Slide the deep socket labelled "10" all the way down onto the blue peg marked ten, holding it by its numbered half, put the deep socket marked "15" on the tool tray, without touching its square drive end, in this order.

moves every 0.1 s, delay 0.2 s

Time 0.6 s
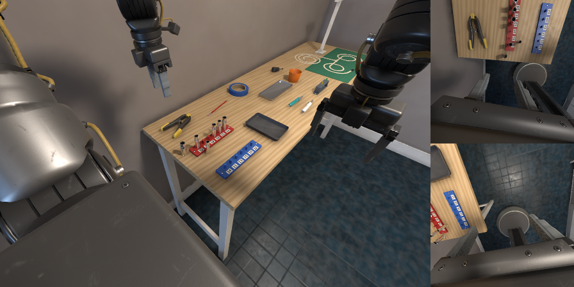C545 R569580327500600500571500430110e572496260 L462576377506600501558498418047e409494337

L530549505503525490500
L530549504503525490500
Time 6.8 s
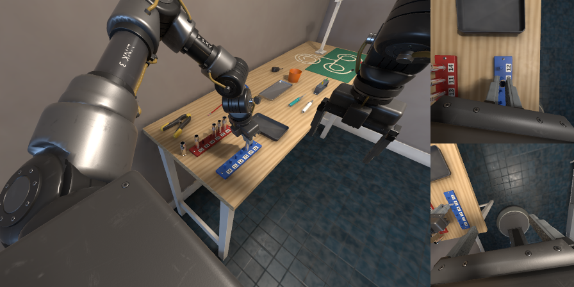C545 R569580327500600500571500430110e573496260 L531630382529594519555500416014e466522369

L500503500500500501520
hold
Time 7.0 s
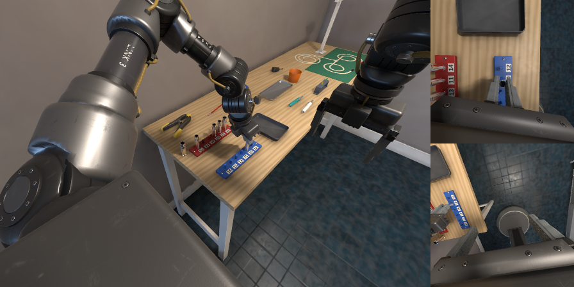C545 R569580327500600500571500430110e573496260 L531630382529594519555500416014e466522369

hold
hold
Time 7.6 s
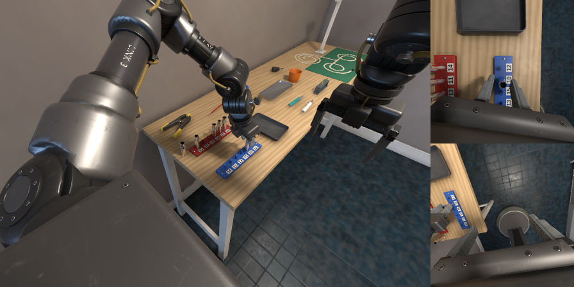C545 R569580327500600500571500430110e572496260 L531631381528594519555500416034e466522368

L495483496500500500516
L488471494
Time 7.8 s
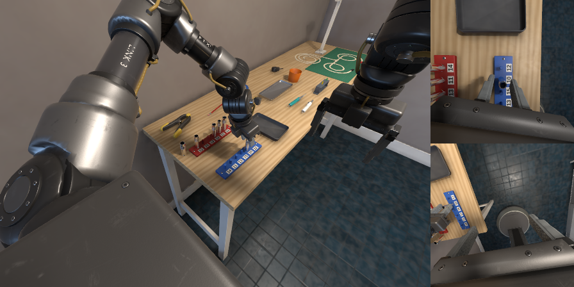C545 R569580327500600500571500430110e572496260 L531630381528594519555500416034e466522368

L480464492500499500500
L466472492500498500500
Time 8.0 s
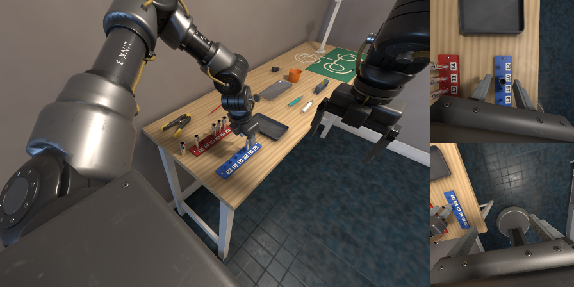C545 R569580327500600500571500430110e572496260 L529625380528594519555500416050e463517367

L452488494500496500500
L443500496500496500500
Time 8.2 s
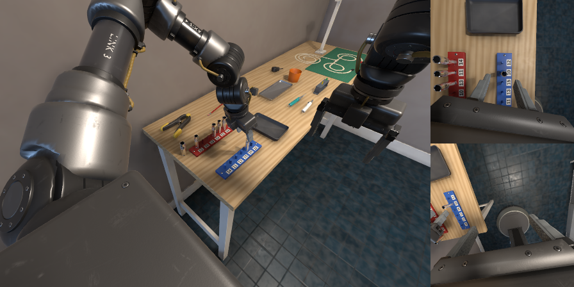C545 R569580327500600500571500430110e572496260 L525619379529594519556500417050e459515366

L442503498500496500500
L443504498500496500500
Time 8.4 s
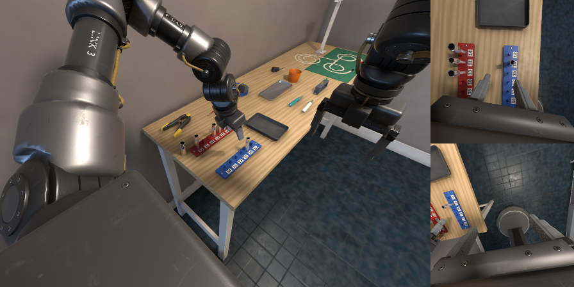C545 R569580327500600500571500430110e572496260 L515617378528594520558500419050e450513365

L444504497500496501500
L443504496500496501500
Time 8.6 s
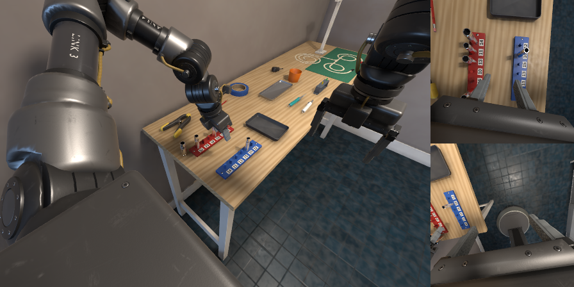C545 R569580327500600500571500430110e573496260 L501618377528594521561500420050e431516363

L446504496500496501500
L458504497500496500500
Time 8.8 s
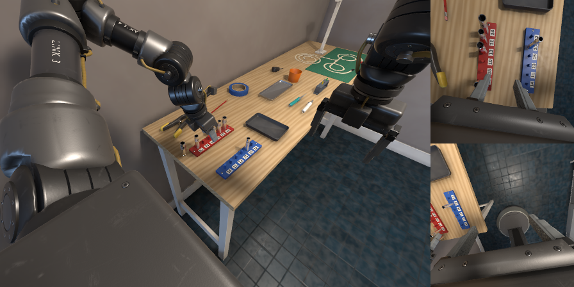C545 R569580327500600500571500430110e573496260 L492619377527594522562500422050e425518362

L472503499e465528487
L480502500500498501500e473528490
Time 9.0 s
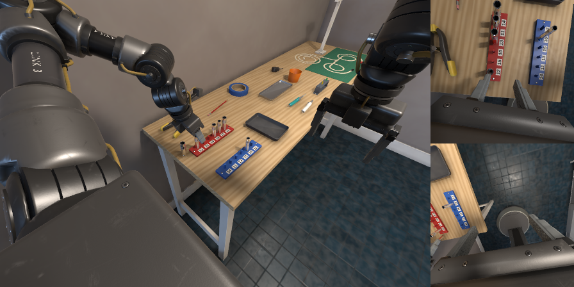C545 R569580327500600500571500430110e573496260 L482620376527594522564500423050e411524358

L483501500e478530491
L482500499500498501500e480528490
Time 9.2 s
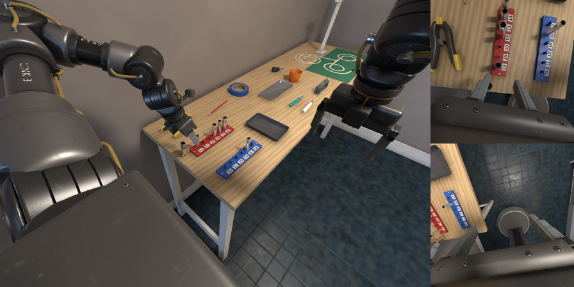C545 R569580327500600500571500430110e573496260 L477620376527594523565500424050e404530355

L482500499e481522489
L481501499e486506488
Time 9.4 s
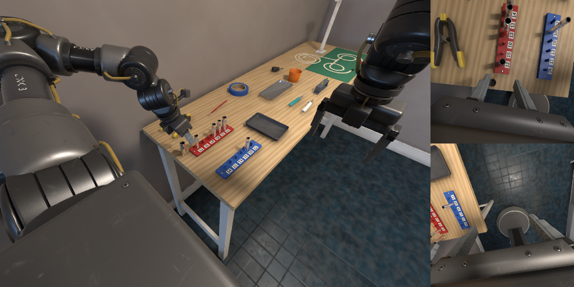C545 R569580327500600500571500430110e572496260 L473620376526594523566500425050e398536353

L482502499500499501500
L487501499
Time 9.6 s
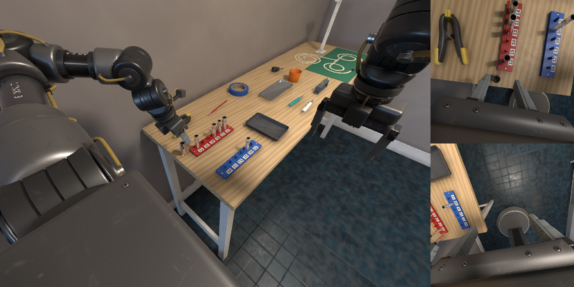C545 R569580327500600500571500430110e573496260 L470620376526594523567500425050e395542351

hold
hold
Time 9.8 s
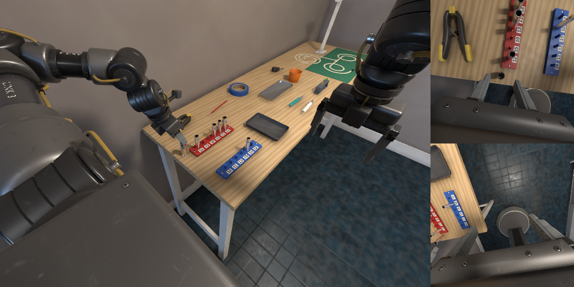C545 R569580327500600500571500430110e573496260 L466621375525594523567500426050e392538348

hold
hold
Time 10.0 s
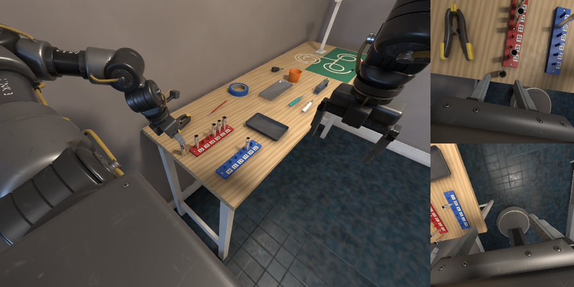C545 R569580327500600500571500430110e572496260 L466621375525594523567500426050e391537347

L501504501
L503509502
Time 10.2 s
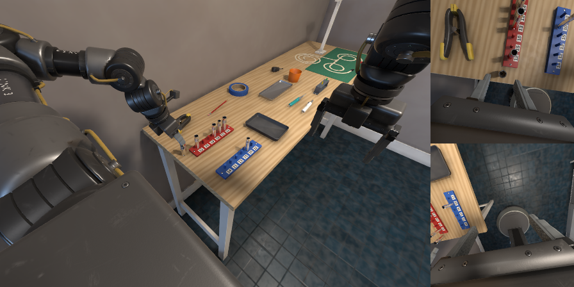C545 R569580327500600500571500430110e573496260 L466621375525594523567500426050e392537347

L504516503
L505519504
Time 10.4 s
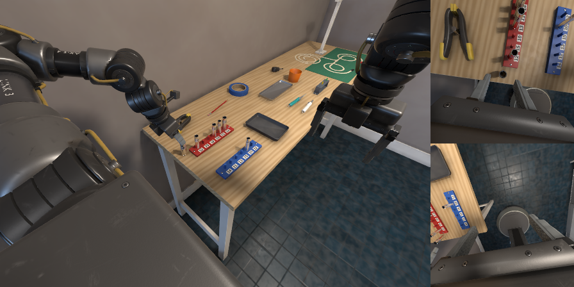C545 R569580327500600500571500430110e572496260 L466623376525594523567500426050e392539348

L505519504
L505517504
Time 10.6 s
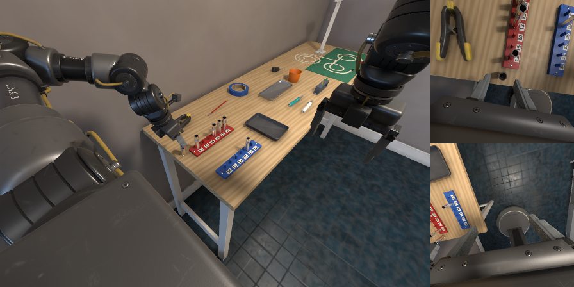C545 R569580327500600500571500430110e572496260 L467625376525594523567500426050e392541349

L505514503
L504511503
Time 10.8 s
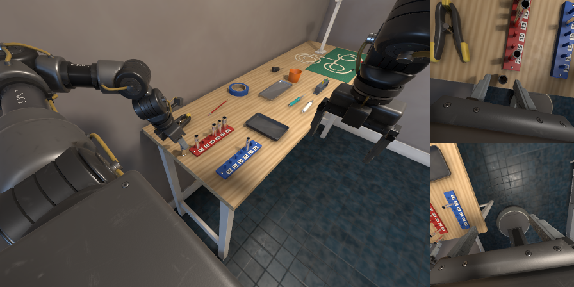C545 R569580327500600500571500430110e573496260 L468629377525594523567500426050e393547350

hold
hold
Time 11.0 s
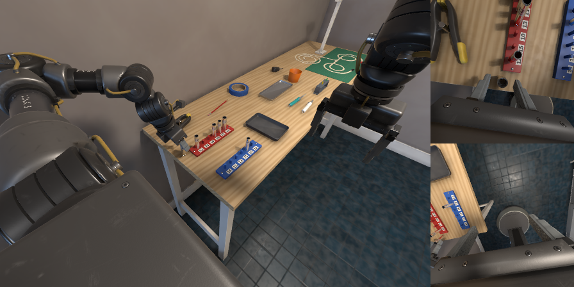C545 R569580327500600500571500430110e572496260 L469632378525594523567500426050e393552351

hold
L500500499500500500460
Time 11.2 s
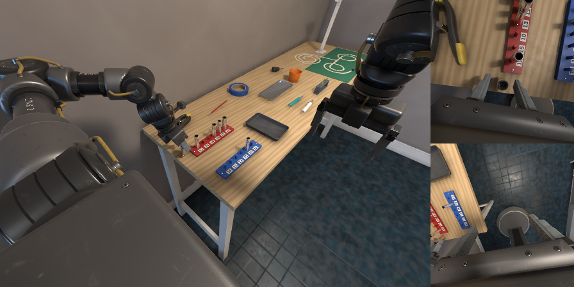C545 R569580327500600500571500430110e573496260 L469633378525594523567500426050e394555351

L500500499500500500460
L500500500500500500460
L500500500500500500470
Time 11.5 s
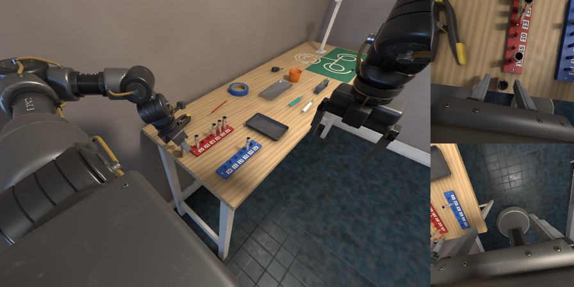C545 R569580327500600500571500430110e572496260 L469633378525594523567500426038e394554351

hold
hold
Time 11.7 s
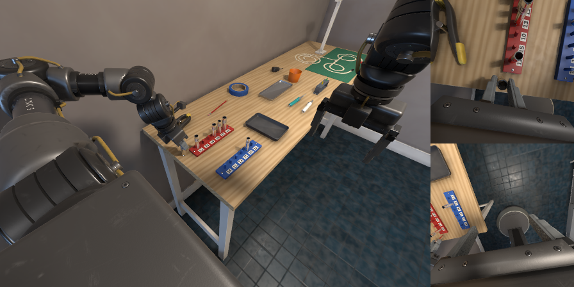C545 R569580327500600500571500430110e572496260 L469633378525594523567500426021e394554351

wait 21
Le500501500
hold
hold
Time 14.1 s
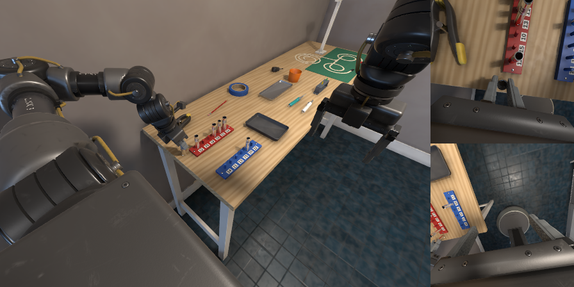C545 R569580327500600500571500430110e572496260 L469633378525594523567500426020e394554351

L500497500e500499500
L500489500e500496500
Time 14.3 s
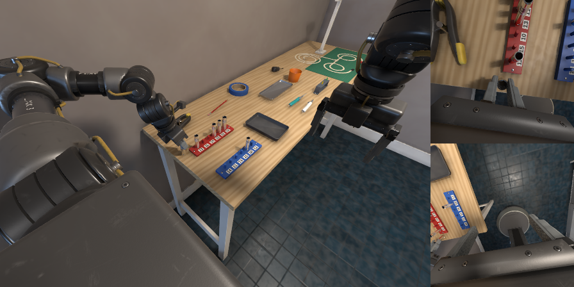C545 R569580327500600500571500430110e572496260 L469633378525594523567500426020e393554351

Re500499500 L500476500e498501498
L501460500e500499499
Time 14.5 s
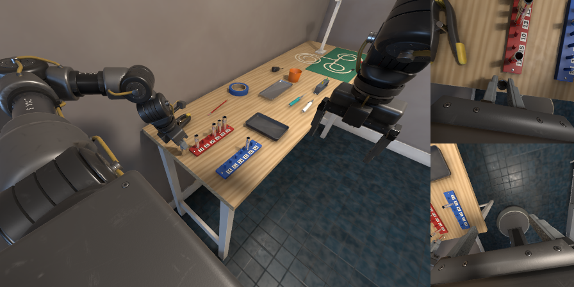C545 R569580327500600500571500430110e572496260 L469632378525594523567500426020e394554351

L505446501e504500503
Re501499501 L514436506e514488512
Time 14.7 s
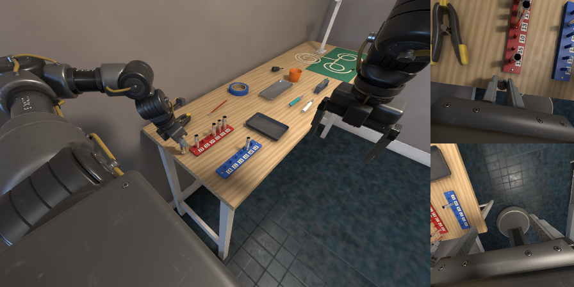C545 R569580327500600500571500430110e572495260 L469629378525594523567500426020e393553351

L526441510e527479520
L543452518e542467530
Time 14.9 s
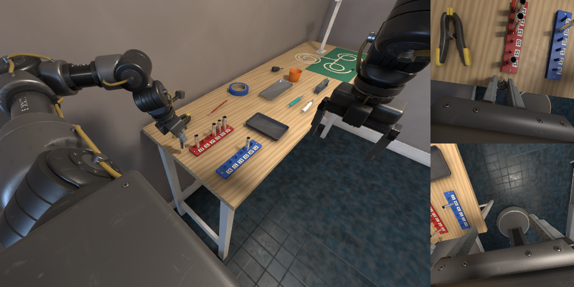C545 R569580327500600500571500430110e572496260 L470620379526594523567500426020e394553351

L560452529501501501500e558455538
L573454538502501502500e574443543
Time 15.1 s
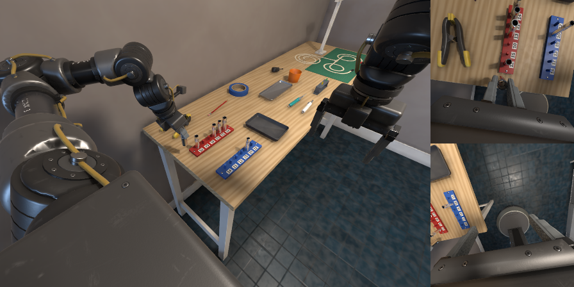C545 R569580327500600500571500430110e573496260 L472618379527594522567498426020e395554352

L581456545504501503500e584433542
L583463549e589433537
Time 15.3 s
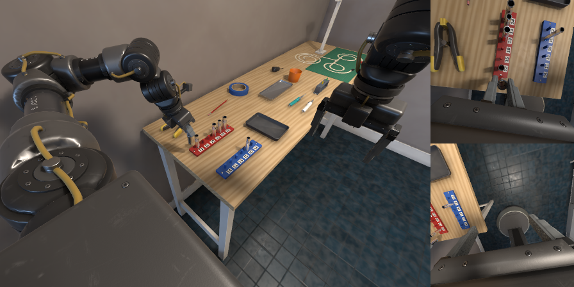C545 R569580327500600500571500430110e573496260 L480616379529594519566495425020e399554355

L578473548506500504500e586445528
L566486536e568468516
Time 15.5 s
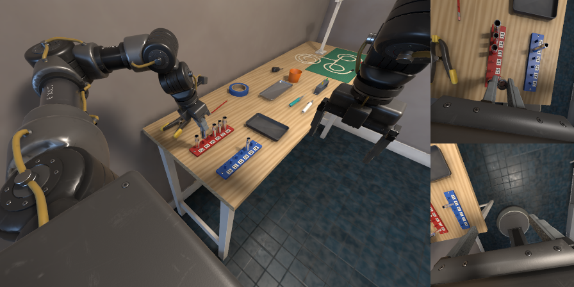C545 R569580327500600500571500430110e573496260 L493612385529594518565495424020e410549362

L554501523501501500500
L552500523500502499500
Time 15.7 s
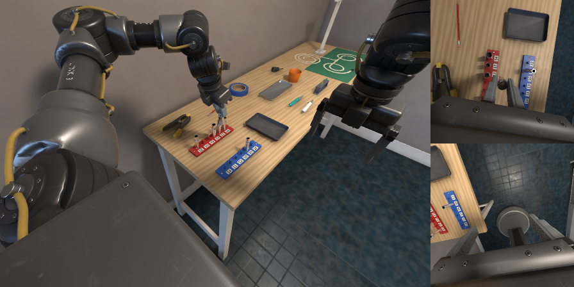C545 R569581327500600500571500430110e572496260 L508607395525594522565500424020e428535369

L554500523500502499500
L556501523
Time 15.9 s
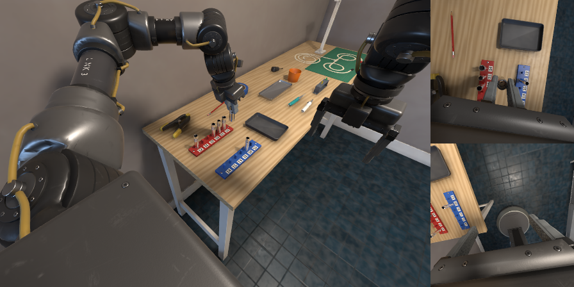C545 R569580327500600500571500430110e572496260 L519606400525594522565501424020e440533371

L558501522501501500500
L556503522501502500500e563501494
